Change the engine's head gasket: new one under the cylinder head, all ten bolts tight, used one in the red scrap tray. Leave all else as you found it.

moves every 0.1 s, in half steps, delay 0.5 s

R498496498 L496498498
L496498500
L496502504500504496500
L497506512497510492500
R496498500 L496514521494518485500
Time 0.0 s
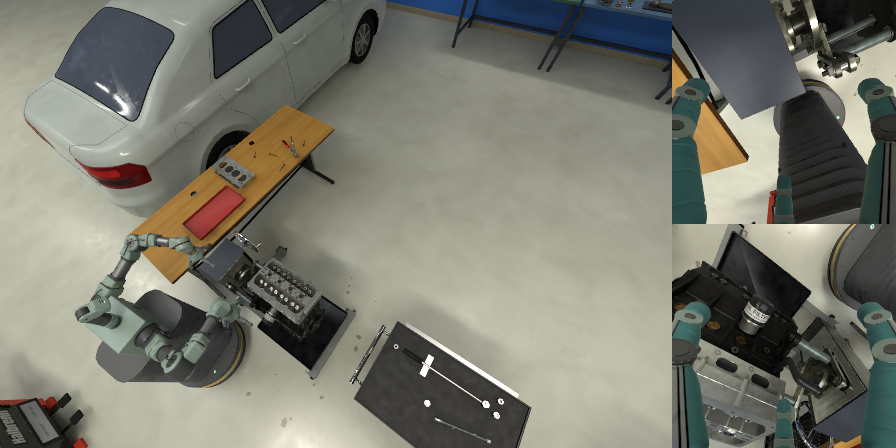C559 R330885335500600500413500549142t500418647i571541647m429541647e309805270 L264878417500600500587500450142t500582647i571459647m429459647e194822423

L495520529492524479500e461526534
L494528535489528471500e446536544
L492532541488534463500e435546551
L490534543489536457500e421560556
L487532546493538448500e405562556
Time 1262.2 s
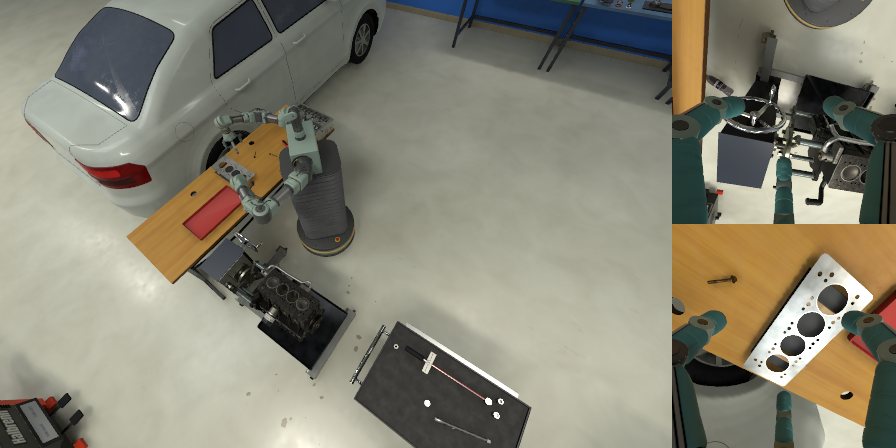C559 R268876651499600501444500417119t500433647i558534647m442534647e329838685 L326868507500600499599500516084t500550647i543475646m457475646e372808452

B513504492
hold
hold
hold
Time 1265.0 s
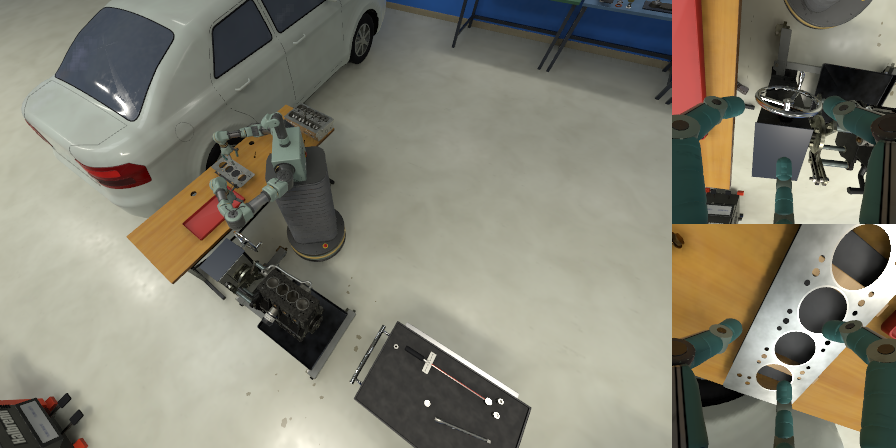C559 R251911650499600499437498422087t500447646i544526647m456526647e319859672 L299868506500600499600500507084t500550647i543475646m457475646e336808446

R502520500
R502546502
R502566502500498500500
R502566504
R502554502
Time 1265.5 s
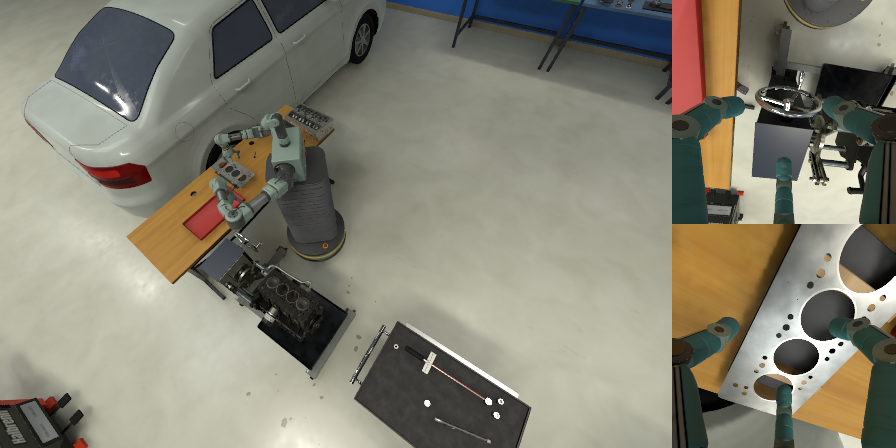C559 R251915650499600499437498422095t500445647i548528646m452528646e320863671 L299868506500600499600500507084t500550647i543475646m457475646e336808446

R502538502
R504526500
R504520498
R502514498
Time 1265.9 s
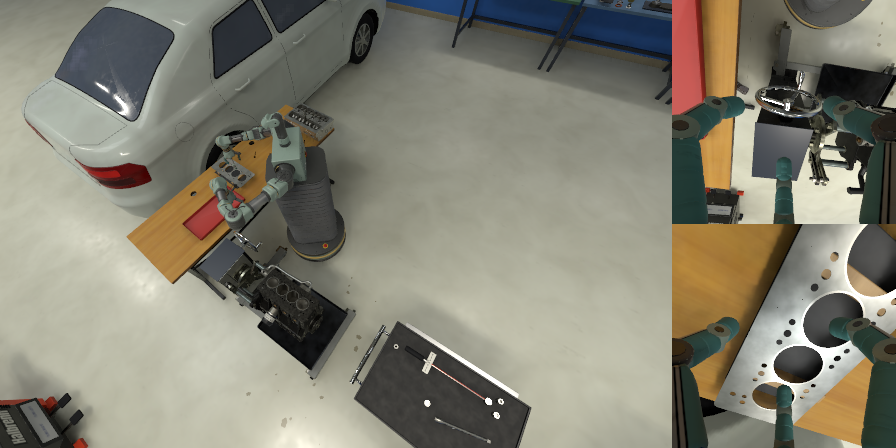C559 R251923650499600499438498422095t500445647i548528646m452528646e321866668 L299868506500600499600500507084t500550647i543475646m457475646e336808446

hold
hold
hold
hold
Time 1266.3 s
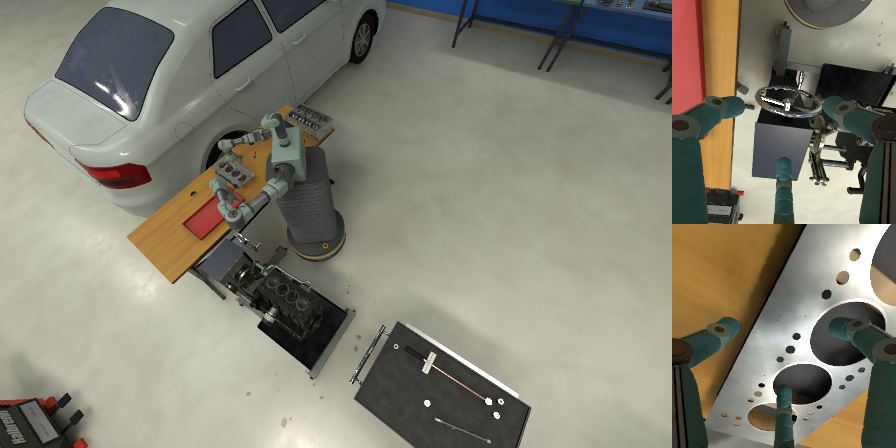C559 R251930651499600499438498422095t500445647i548528646m452528646e321868667 L299868506500600499600500507084t500550647i543475646m457475646e336808446

hold
Rt500504500i496497501m504497501
Rt500512500i489494501m511494501
R504496500i489494500m511494500
Rt500511500i490494500m510494500
Rt500512500i489494500m511494500
Rt500499500i490494500m510494500
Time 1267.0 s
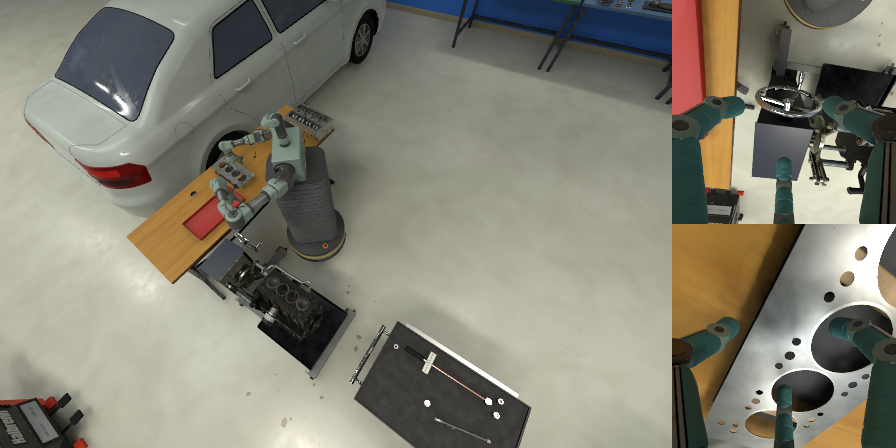C559 R251932650499600499438498422095t500445647i548528646m452528646e321869666 L299868506500600499600500507084t500550647i543475646m457475646e336808446

Rt500503499i497497499m503497499
Rt500511497i494493497m507493497
Rt500519495i489490495m511490495
Rt500520495i487489495m513489495
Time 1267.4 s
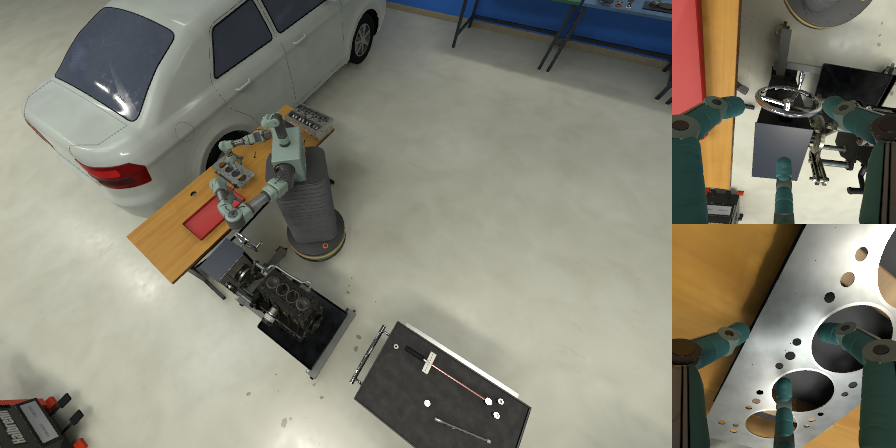C559 R251932650499600499438498422069t500457647i536521647m464521647e321869666 L299868506500600499600500507084t500550647i543475646m457475646e336808446

Rt500520495i485488494m515488494
R502490500
R502482500i487489495m513489495
R502480500t500515497i493493498m506493498
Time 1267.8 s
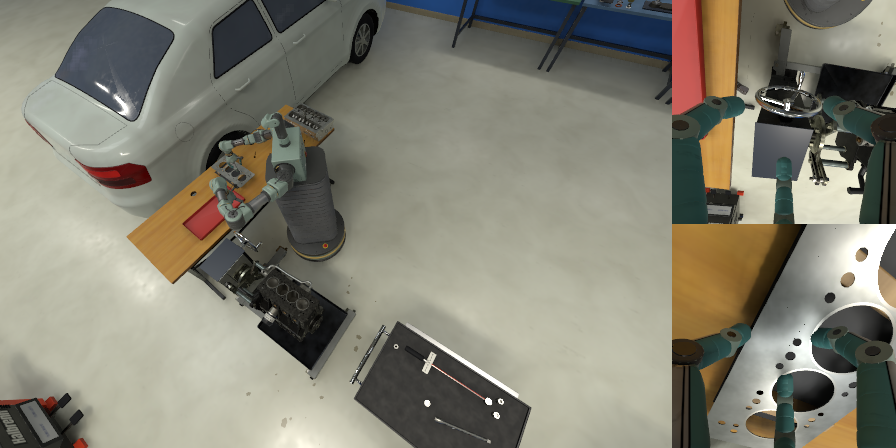C559 R251932650499600499438498422060t500457647i530519646m471519646e321869666 L299868506500600499600500507084t500550647i543475646m457475646e336808446

R502472500t500512498i492493497m508493497
R502454500i491492496m509492496
R504434500t500513496i490491495m510491495
R504420500
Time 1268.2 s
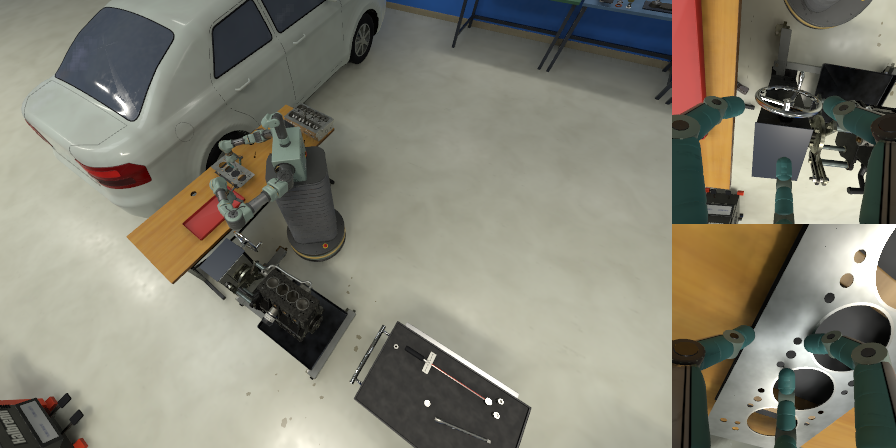C559 R251931650499600499438498422042t500466645i522515644m479515644e321869666 L299868506500600499600500507084t500550647i543475646m457475646e336808446

R506420501
R504444500
hold
R502490500
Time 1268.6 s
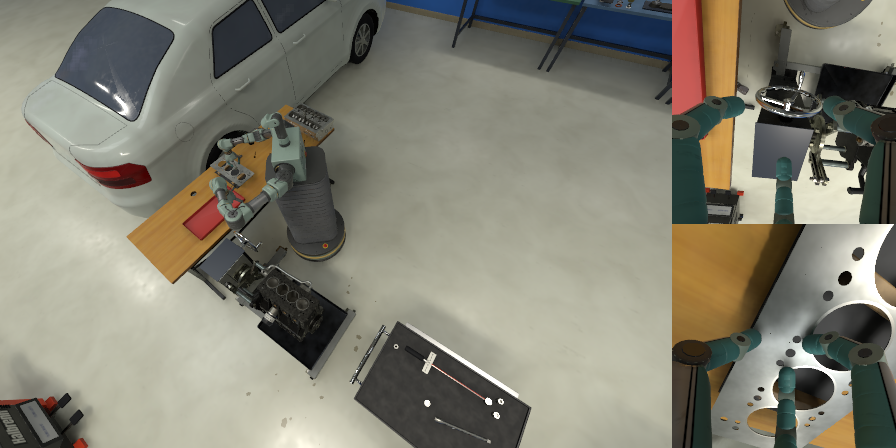C559 R251927650499600499438499422042t500467646i522516644m479516644e321868667 L299868506500600499600500507084t500550647i543475646m457475646e336808446

hold
hold
R504472500 L494508539500500504500t500505500i505497500m495497500
R504448500 L484518576499500508500
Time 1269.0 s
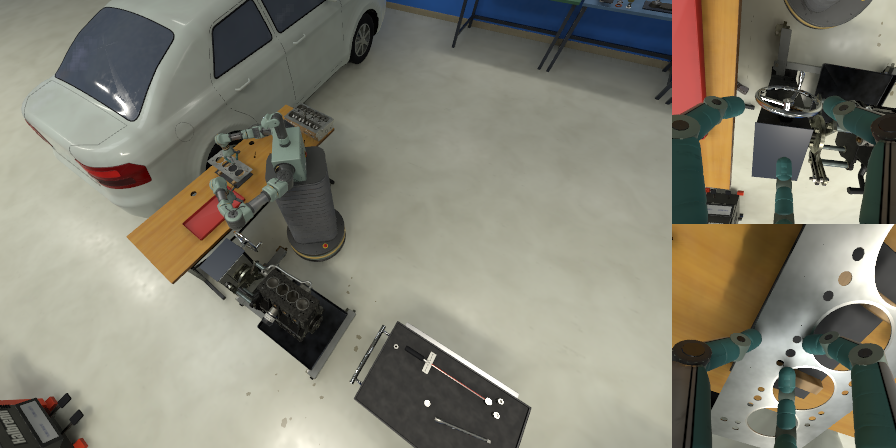C559 R251915651498600499438498422041t500467646i522516644m479516644e320863671 L299868506500600499600500507084t500550647i543475646m457475646e337808446

R506430499500502502500 L475528609499500510500
R510432501500508500500 L472528616499500512500t500502500i502499500
R524442499500518500500e502478518 L472528616501500512500
R536452496498528500500 L474528613501500514500
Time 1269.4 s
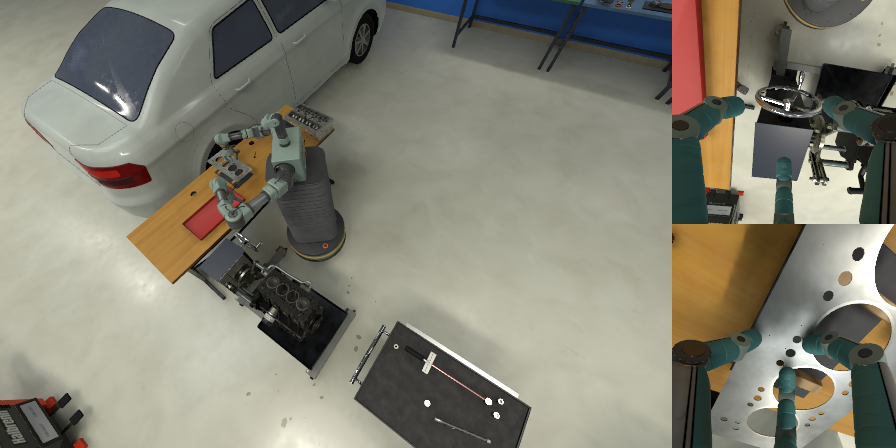C559 R251915651499600499438499422041t500467646i522516644m479516644e320862671 L299868506500600499600500507084t500550647i543475646m457475646e336808446

R550462495500536500500 L473528611501500514500e434524597
R556468496500542500500 L474528613501500514500e438526603
R558470496500544498500 L474528613501500512500e445528604
R560470496498546498500 L475526607501500512500e453526603
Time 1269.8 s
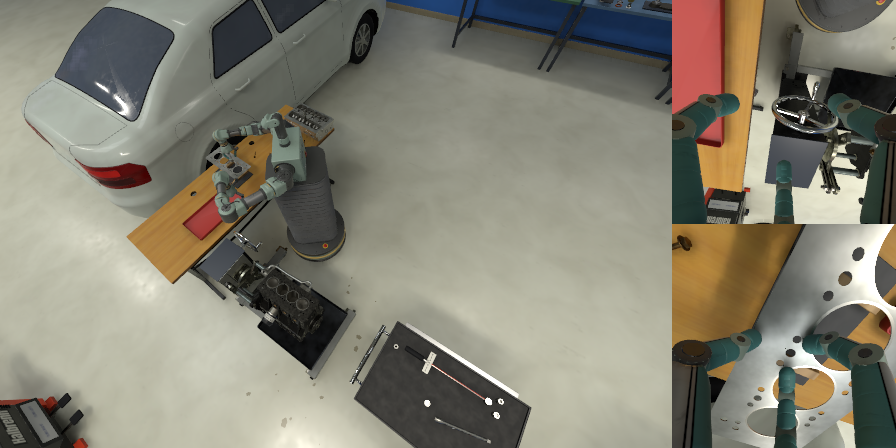C559 R253903651498600499435499424041t500467645i522516644m479516644e319856675 L294873526494600499600506507094t500555647i548472646m452473646e322809461

R558470496498546498500 L484518574e469524572
R560470496500546498500
R560470494500546498500
R561470492500546498500
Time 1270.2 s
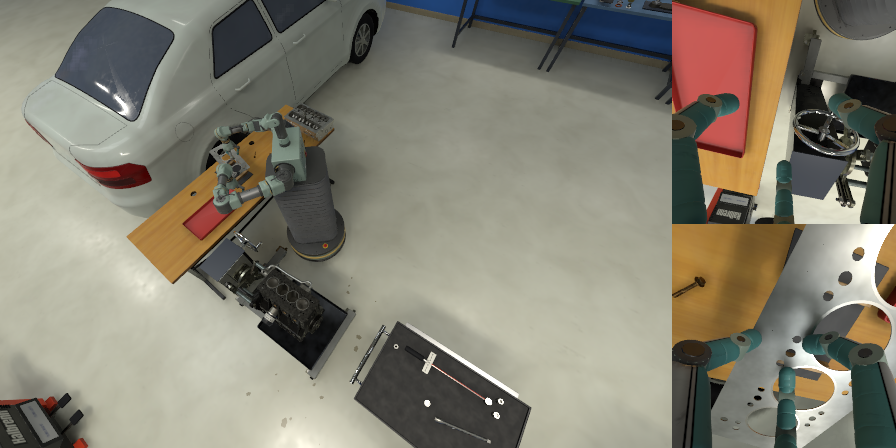C559 R260898650498600500421499439041t500467645i522516644m479516644e322854680 L289878543487599499599513507094t500555647i548472646m452473646e314811473

R560470494500546498500
R556472496500544498500
R538480498500530500500
R520488500500516500500
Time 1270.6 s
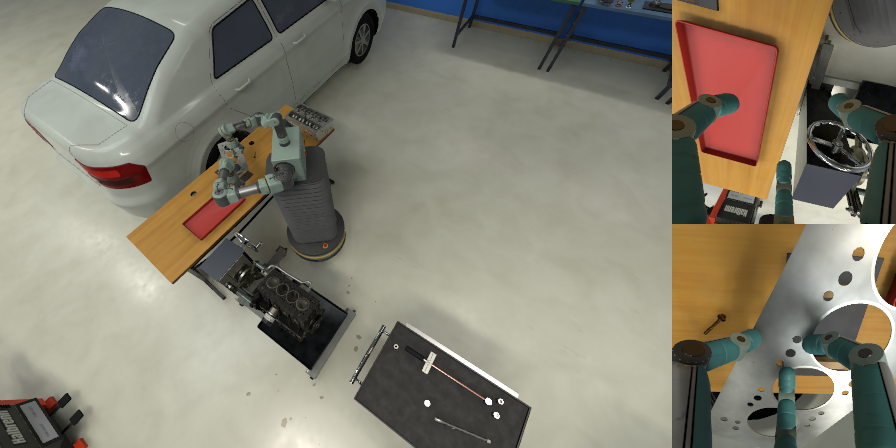C559 R270894650499600500407499463041t500467645i522516644m479516644e327849688 L286881556483599499598517507094t500555647i548472646m452473646e308814487

hold
L502498498
hold
hold
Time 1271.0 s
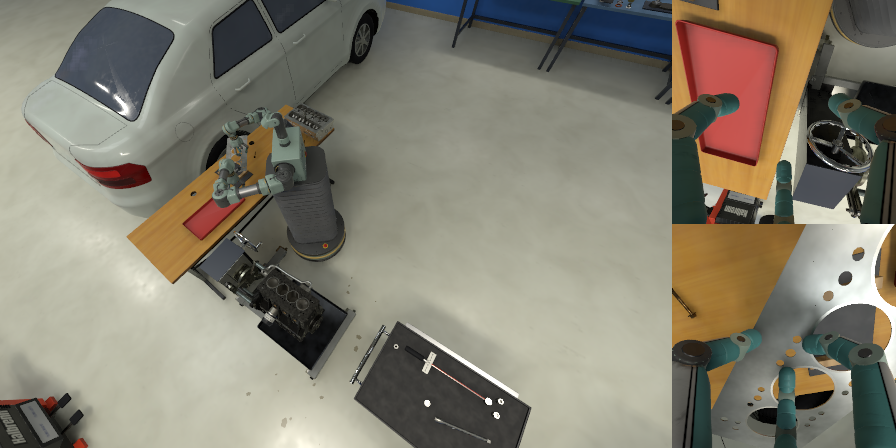C559 R280890649500600500401500489041t500467645i522516644m479516644e332843694 L286881555483599499598517507094t500555647i548472646m452473646e308815487

R504496498
B499503504
B494510515
B487521531
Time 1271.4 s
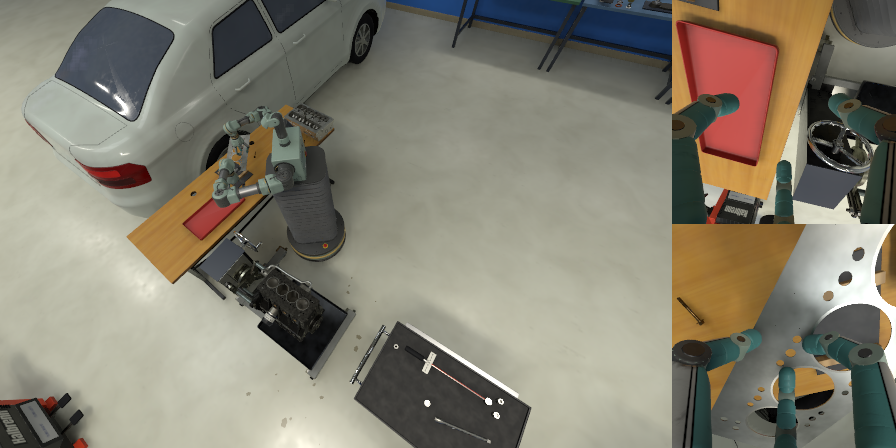C559 R281889649500600500400500493041t500467645i522516644m479516644e333842695 L286881555483599499598517507094t500555647i548472646m452473646e308815487

L505496489500500502500 B479532547
B473542560
B468548570
B465552576
B464552578
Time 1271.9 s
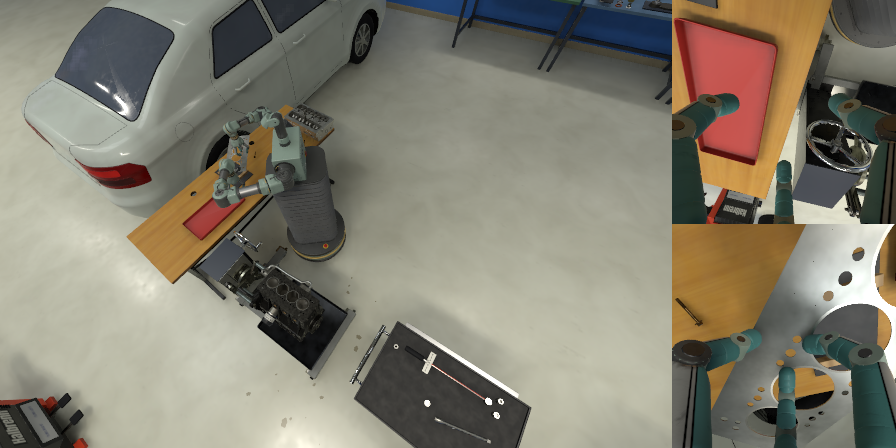C559 R280890647500600499400500492041t500467645i522516644m479516644e332841693 L287881553483599498598517509094t500555647i548472646m452473646e310815484

B466550574
B470544567
B475537555
L498498504 B482528541
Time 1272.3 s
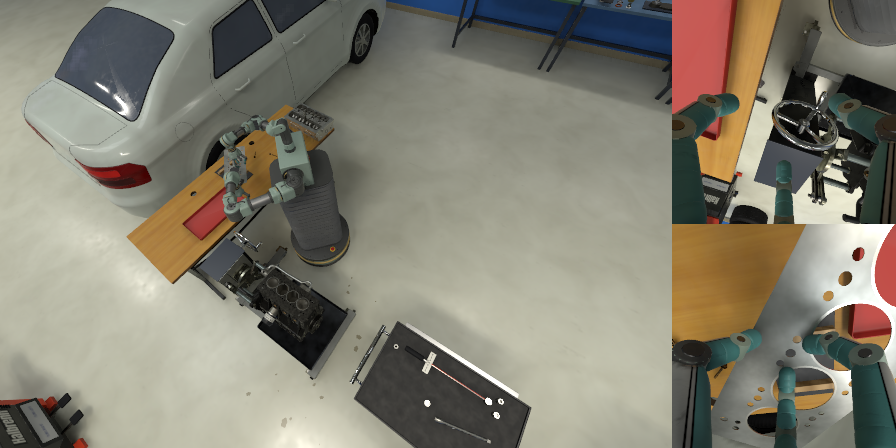C559 R282889612500600500403500476041t500467645i522516644m479516644e325841667 L302881521483598496596517524094t500555647i548472646m452473646e336814456

B489517524
B497509513
B503511515
B508523528
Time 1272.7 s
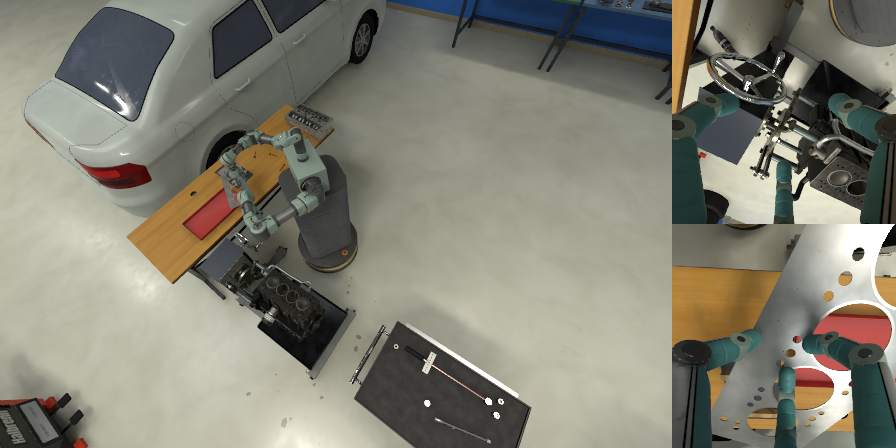C559 R293889565500600500411500455041t500467645i522516644m479516644e323842626 L334881480484598492588518544094t500555647i548472646m452473646e383815424

B511537545
B513549560
B514558571
B515564576
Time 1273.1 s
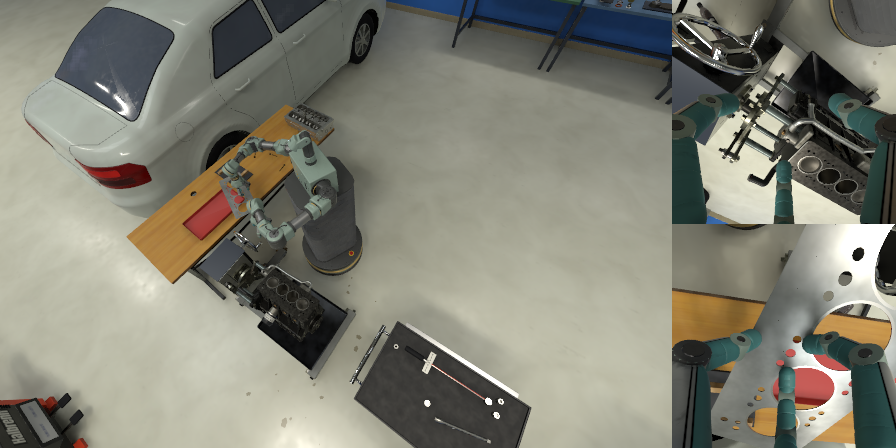C559 R298889552500600500414500450041t500467645i522516644m479516644e324842617 L344881470484598492585518550094t500555647i548472646m452473646e392815419

B515564576
B515560573
B513553565
B511543554
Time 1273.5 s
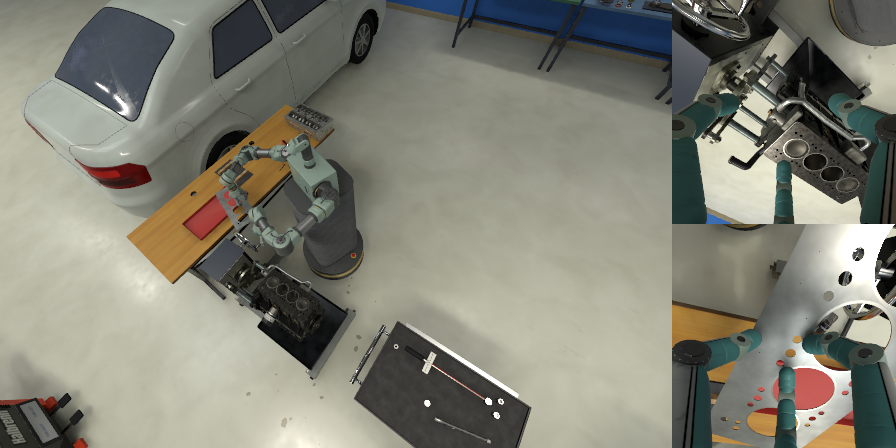C559 R300890518501600500421500439041t500467645i522516644m479516644e317841578 L356881443486598489578517561094t500555647i548472646m452473646e419815394

B508531539
B505517522
hold
hold
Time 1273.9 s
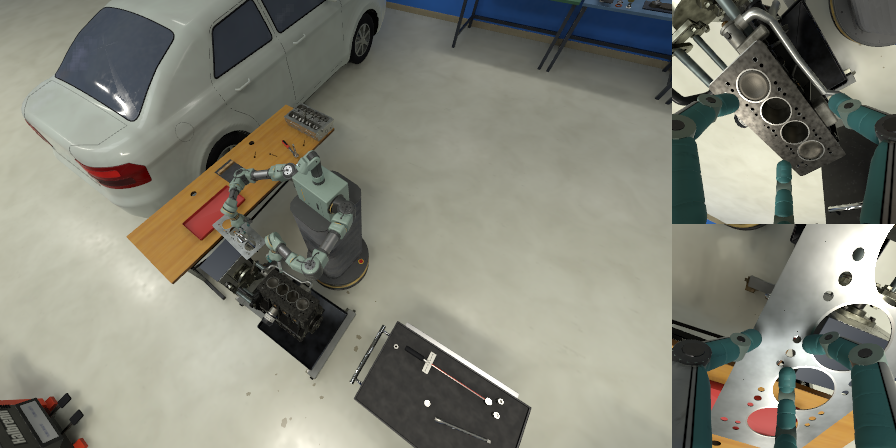C559 R314889471500600500434500425041t500467645i522516644m479516644e318841542 L383881407488598487565517574094t500555647i548472646m452473646e445814374

hold
hold
hold
hold
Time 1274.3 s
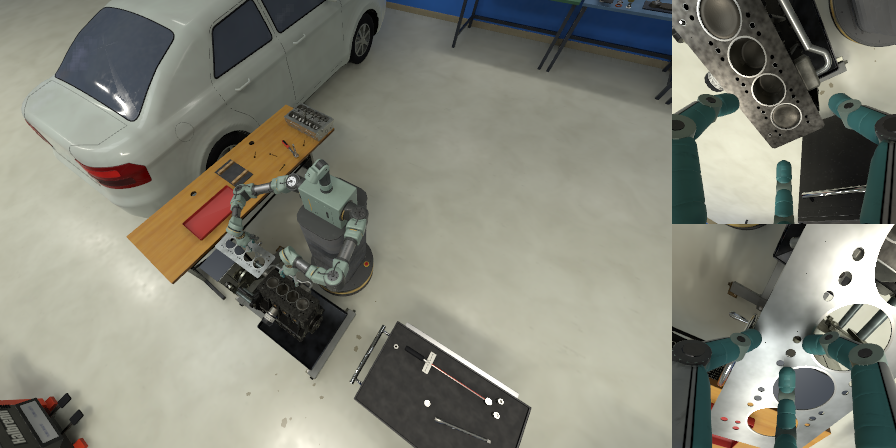C559 R327889443500600501443500418041t500467645i522516644m479516644e322841514 L403881388489598486556517581094t500555647i548472646m452473646e468814363

hold
hold
hold
hold
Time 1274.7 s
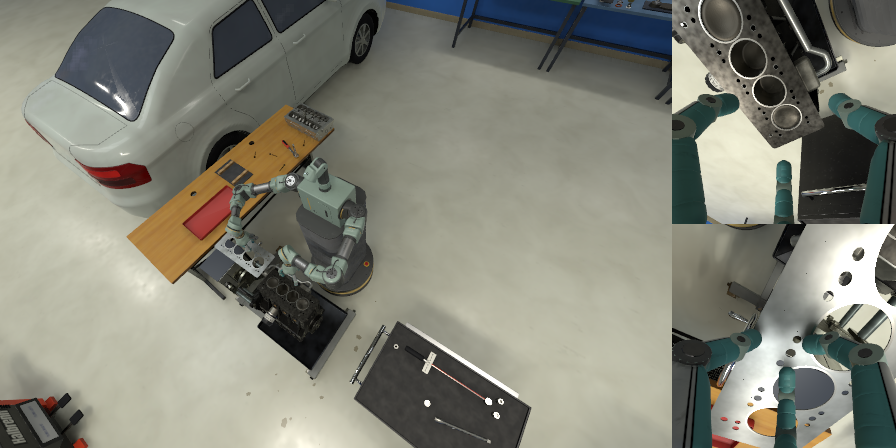C559 R325890445500600500443500418041t500467645i522516644m479516644e322842514 L400881390490598485556518581094t500555647i548472646m452473646e468814363

hold
R500496500 L504502500t500499500i499501500m501501500
R482496498 L498518500t500496500i495503500m505503500
R457496496 L492538503t500485499i482511498m519511498
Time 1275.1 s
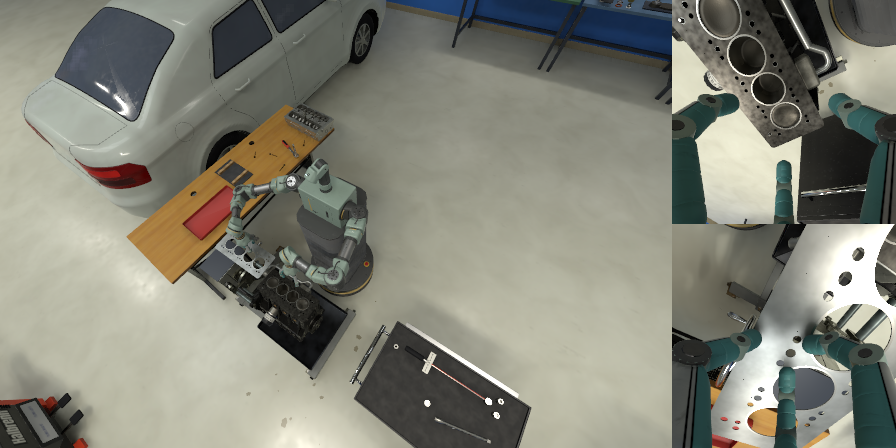C559 R326889444500600500443500418041t500467645i522516644m479516644e322842514 L402881389490598486556517581094t500555647i548472646m452473646e468815363

R441494496 L486552503t500496500i495503500m505503500
R439494496500496502500 L484556502t500501500i502499500m497498500
R457494496500484502500 L484558502m492495501
R480494498500468502500 L484558502
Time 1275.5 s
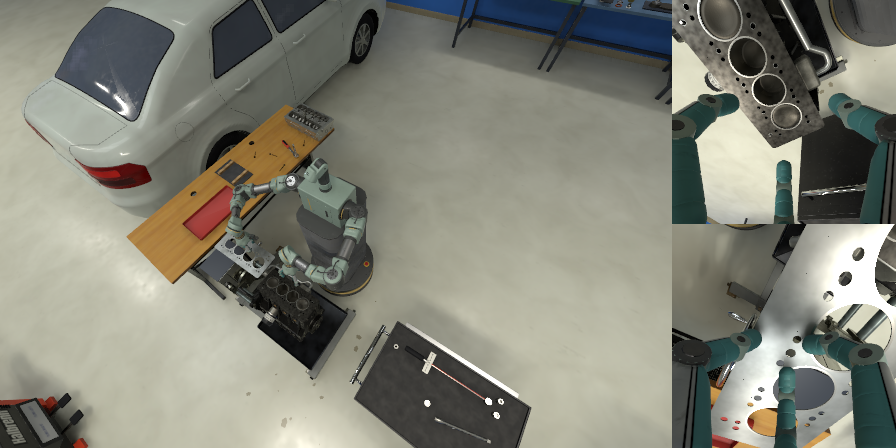C559 R325889444500600500443500418041t500467645i522516644m479516644e322842514 L401881389490598486556518581093t500555647i547473646m453473646e468815363

R498494500500448502500 L486558503
R504494502498434502500 L486556503
R506496501498422500500e507524489 L486556503e485558514
R504496500500414500500 L484556502
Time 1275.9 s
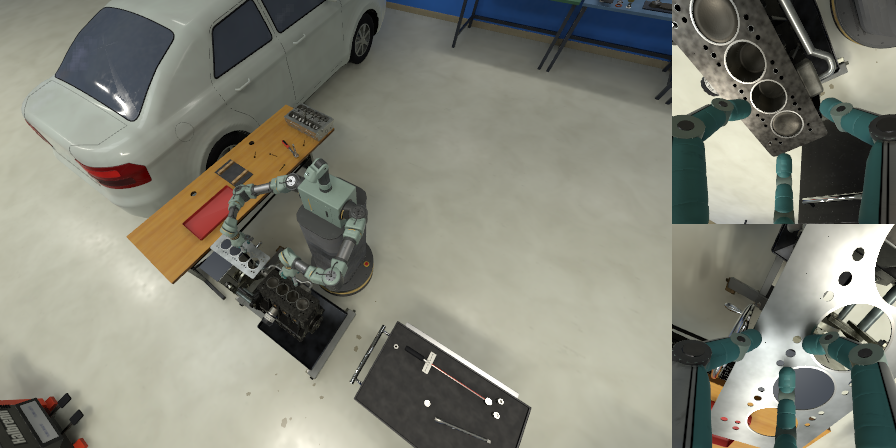C559 R316889444500600500443500418041t500467645i522516644m479516644e322842513 L399889389490598486556517581077t500548646i539477646m461477646e466821364

R504498500500406500500 L484558502
R502496500500404502500 L486554501
R502496502500402500500e509528487 L492538501
R504494502500402500500
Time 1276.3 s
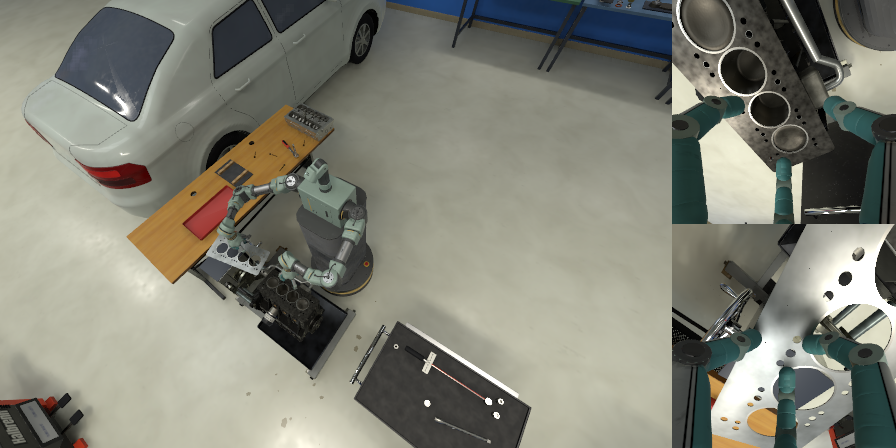C559 R314889443500600500472500404041t500467645i522516644m479516644e322843512 L395901390490598486556517581085t500550646i543475646m456475647e462831366

R504496502500402500500
R504496502500402502500e505514489
R504496500500402502500
R504496500500402500500e501502492
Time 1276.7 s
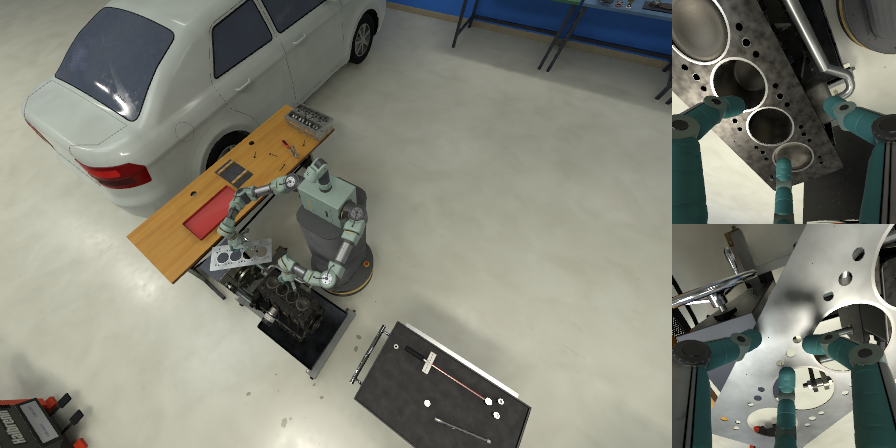C559 R313889443500600500519500402041t500467645i522516644m479516644e323846511 L392910390490599486556517581085t500550646i543475646m456475647e461838368

R502496500500400500500
R502494502500400500500e500498496
R502494502500400500500e499500494
R504494502500402500500e500500496
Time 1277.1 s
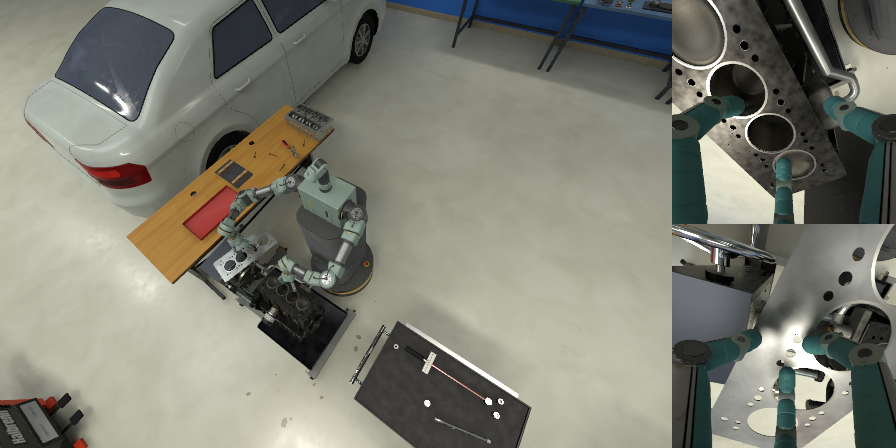C559 R314889443500600500571500429041t500467645i522516644m479516644e324850510 L392912390490598486556517581085t500550646i543475646m456475647e460840369

R502496502500404500500
R504496500500406500500e501502494
R504496500500408498500
R504496500500412498500e500498496
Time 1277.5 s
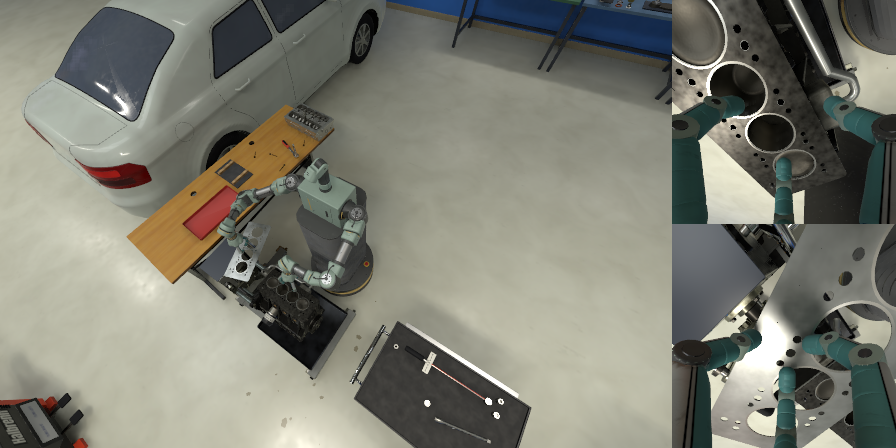C559 R313889443500600500598501481041t500467645i522516644m479516644e325851510 L392912390490598486556518581085t500550646i543475646m456475647e460840369

R502494502500422500500
R502496502500436500500
R502494502500460500500
R504496502500480500500
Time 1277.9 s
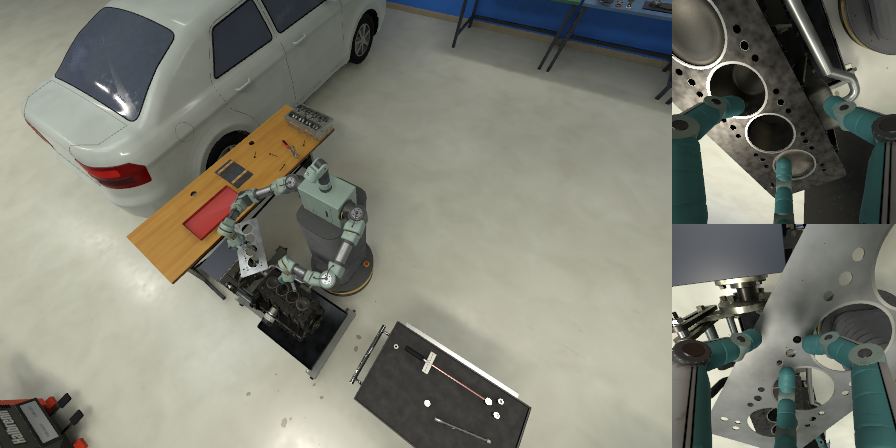C559 R314889443500600500590500545041t500467645i522516644m479516644e325850510 L392912390490598486556518581085t500550646i543475646m456475647e460840369

hold
hold
hold
L500518500
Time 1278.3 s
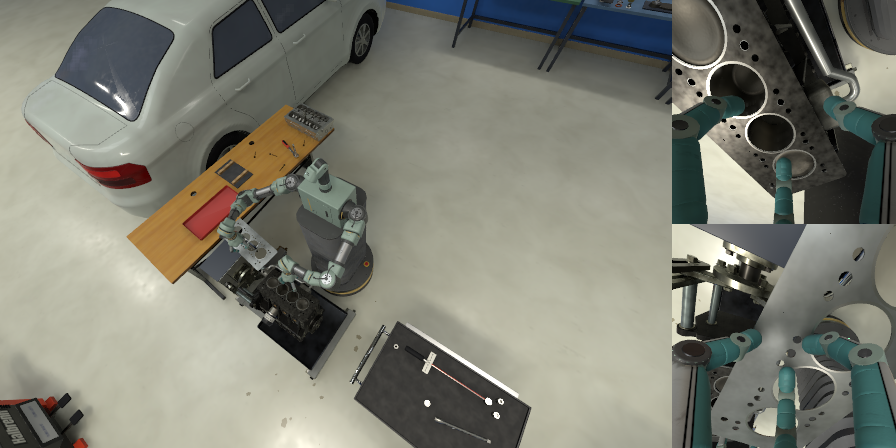C559 R313889443500600500564500577041t500467645i522516644m479516644e325851510 L392912390490598486556518581085t500550646i543475646m456475647e460840369

L498538498
L496556496
L495554494
L497544494
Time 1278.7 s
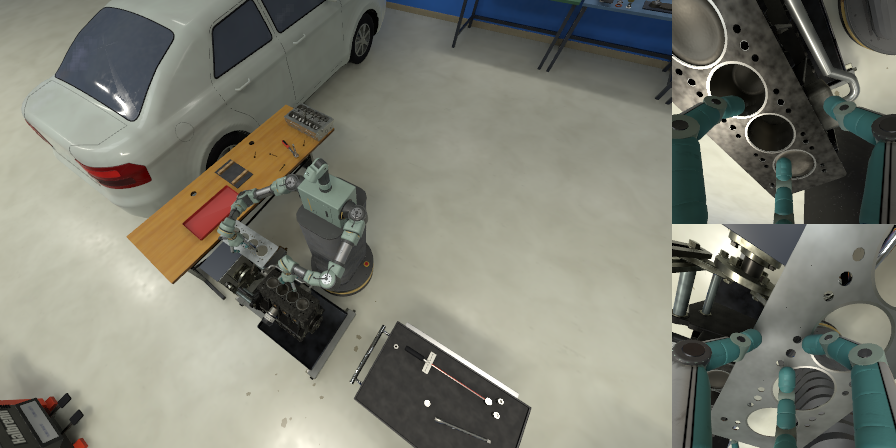C559 R314889443500600500557500582041t500467645i522516644m479516644e325851510 L392912390490598486556518581085t500550646i543475646m456475647e460840369

L500532496
L502522496
L502518498
L502512500
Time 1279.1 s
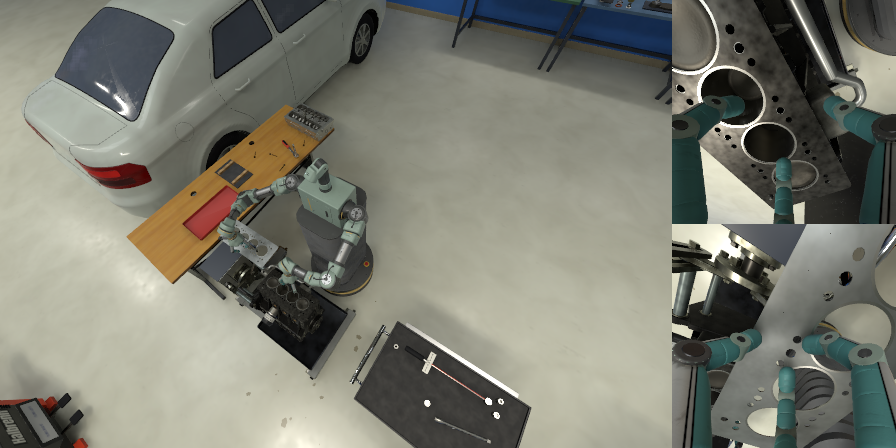C559 R314889443500600500557500582041t500467645i522516644m479516644e325851510 L391920389490599486556517581085t500550646i543475646m456475647e460846370

hold
L502498500
hold
hold
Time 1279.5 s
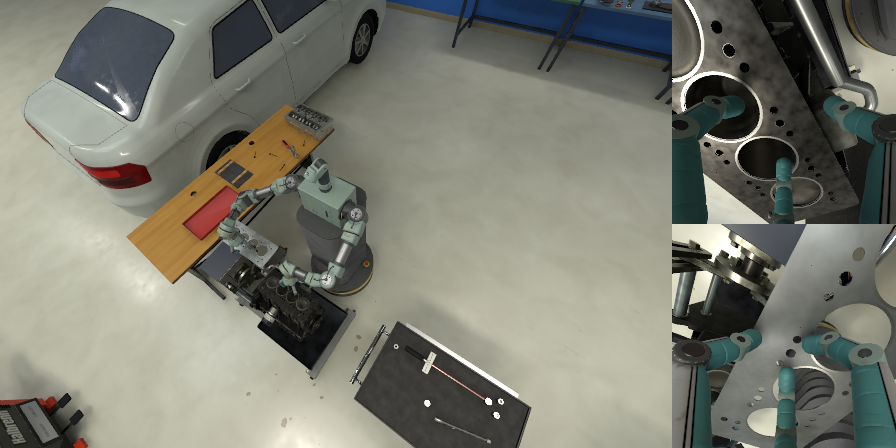C559 R314889443500600500557500582041t500467645i522516644m479516644e325851510 L390925388490598486556517581085t500550646i543475646m456475647e460849372

hold
Lt500496500i496502500m504502500
Lt500488500i489506500m510506500
Lt500488500m510506500
Lt500488500i490506500m510506500
Lt500488500i490506500m511506500
Lt500488500i490506500m511506500
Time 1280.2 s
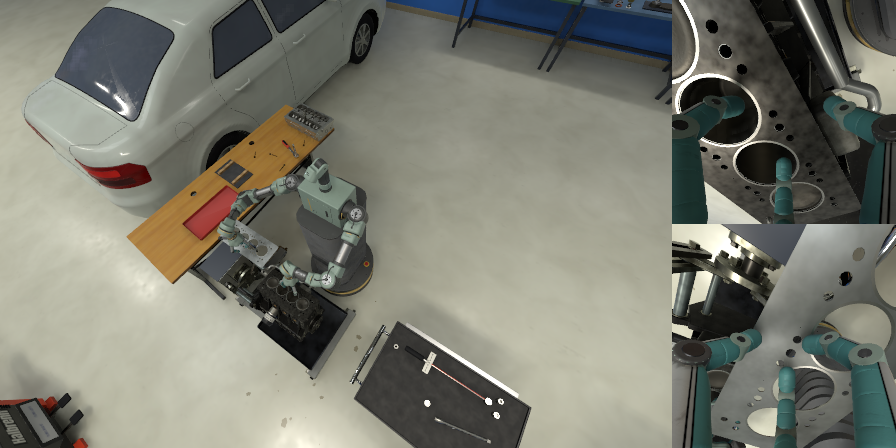C559 R314889443500600500557500582041t500467645i522516644m479516644e325851510 L390927388490598486556518581085t500550646i543475646m456475647e460850372

Lt500501500i490506500m511506500
Lt500496499i498502499m502502499
Lt500492497i495503497m504504497
Lt500492498m504503497
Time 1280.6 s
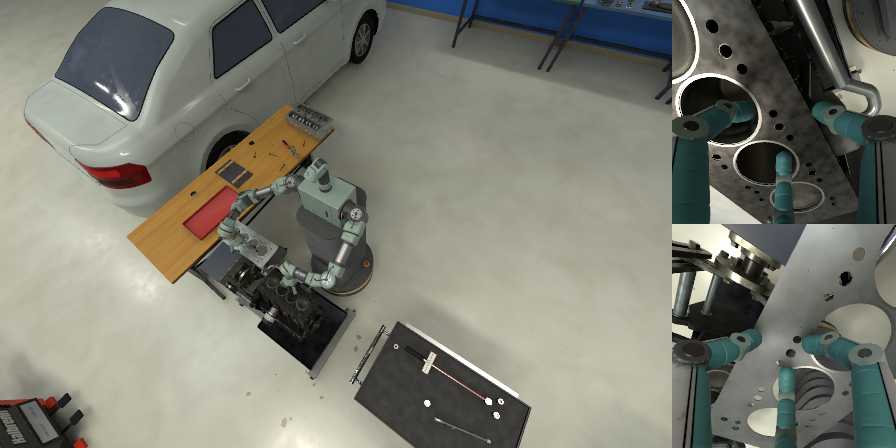C559 R314889443500600500557500582041t500467645i522516644m479516644e325851510 L390926388490598486556518581061t500538647i533481646m466480647e460850372

L504500500t500492498i493504498m507504498
Lt500494499i492505498m507505498
L504498502t500493498i491505497m508506497
L504496502t500492498i490506497m509506497
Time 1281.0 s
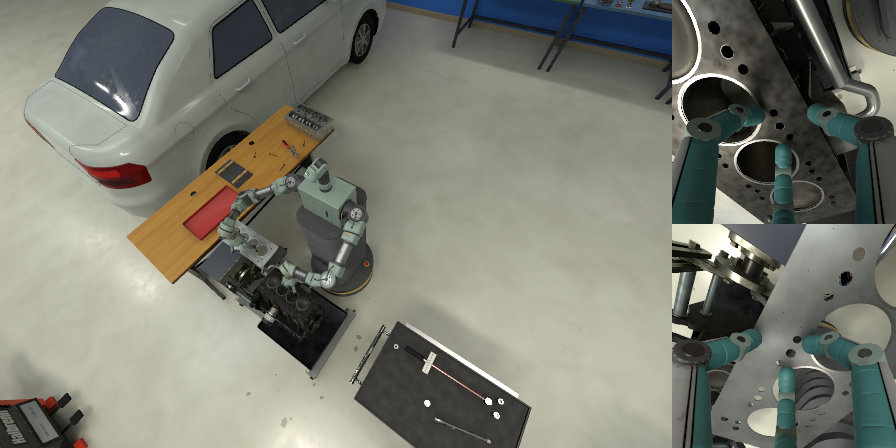C559 R314889444500600500557500582041t500467645i522516644m479516644e325851510 L390926388490598486556518581046t500534647i525485647m475485647e460850372

Lt500491497i489507496m510507496
L504494502t500490497i488507495m512508495
Lt500489496i487508494m513508494
L504492502i486509494m514509494
L504488502t500488495i485509493m515510493
L504486502t500487495i483510493m516510493
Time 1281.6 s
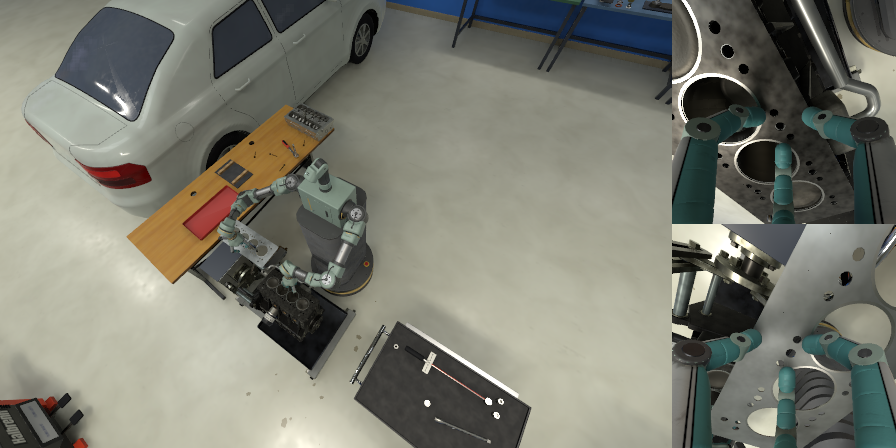C559 R314889443500600500557500582041t500467645i522516644m479516644e325851510 L390926388490598486556518581041t500528646i525485646m476486646e460850372

L504484504t500486495i483510492m516511492
L504486502
L504486502
L504484502
L504482504
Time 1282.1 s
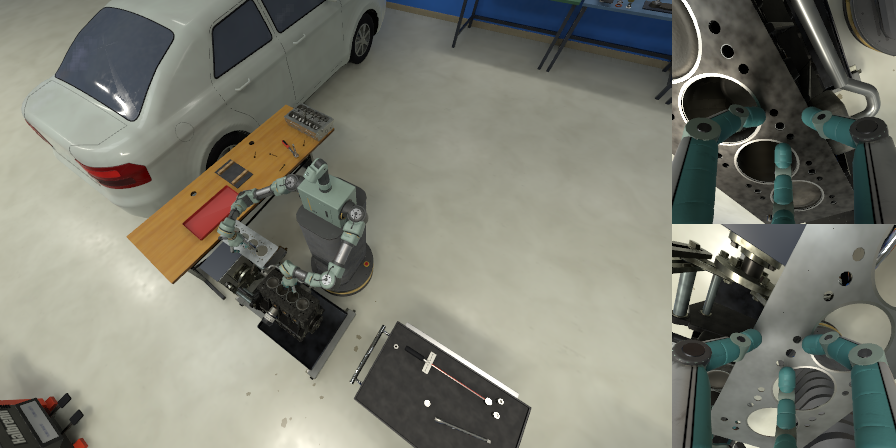C559 R313889443500600500557500582041t500467645i522516644m479516644e325851510 L390926388490598485556518581039t500528646i524485646m478485646e460849372

L504476504
L505470506
L505464506
L505466506
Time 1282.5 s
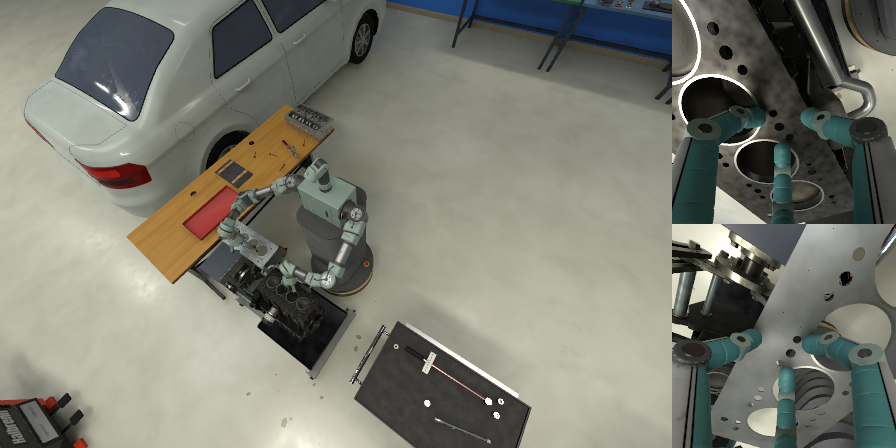C559 R314889443500600500557500582041t500467645i522516644m479516644e325851510 L391924389490598486556517581038t500527646i523485646m478485646e460848371

L504474504
hold
hold
hold
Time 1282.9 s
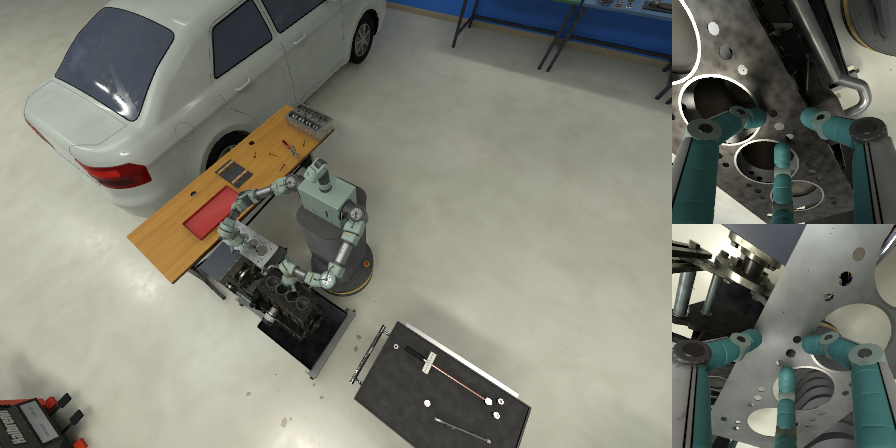C559 R314889443500600500557500582041t500467645i522516644m479516644e325851510 L391920389490598486556517581038t500527646i523485646m478485646e460846370

L508482501
L512466501
L518448500
R506496499 L526440497500500500500
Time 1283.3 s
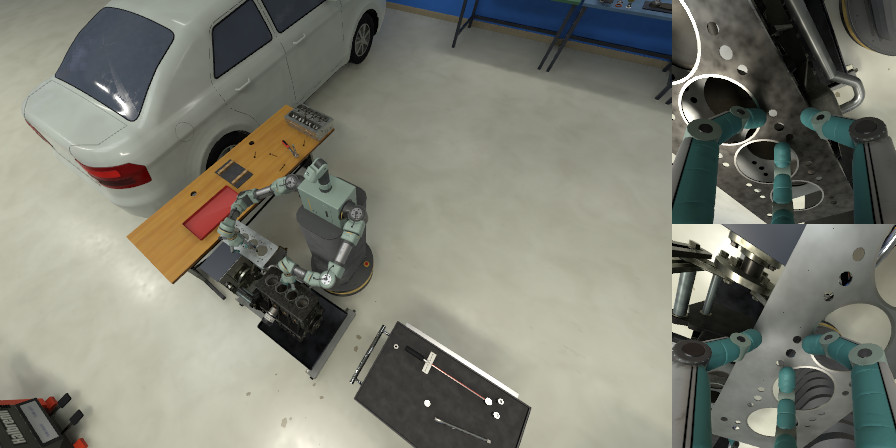C559 R314889443500600500557500582041t500467645i522516644m479516644e325851510 L391916390490598486556517581038t500527646i523485646m478485646e460843369

R513496491 L548442483502500500500
R524496479 L575450464504500498500
R531496471498500500500 L599462443
R540496464498500502500 L612472432504500496500e615486464
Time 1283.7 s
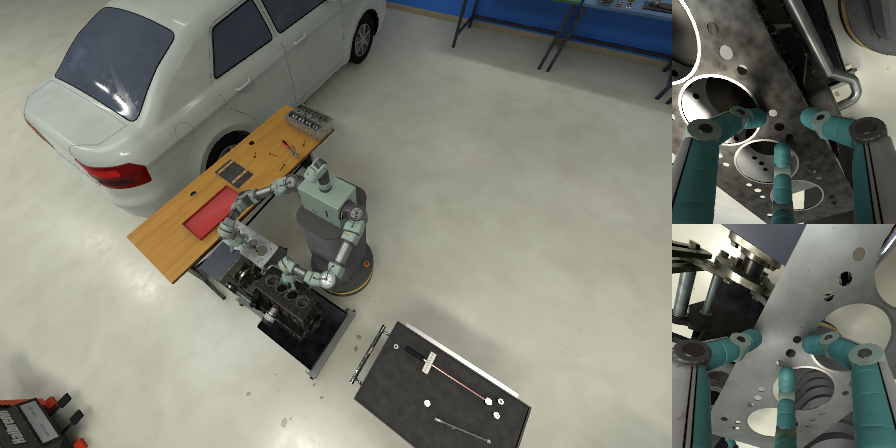C559 R313889443500600500557500582041t500467645i522516644m479516644e325851510 L392912390490598486556517581038t500527646i523485646m478485646e461839368

R555498448496500502500 L617476427506500495500
R573502428494500505500 L617478429506500495500
R585506413494500503500 L617478429506500495500
R589506408494500505500 L615478430504500496500
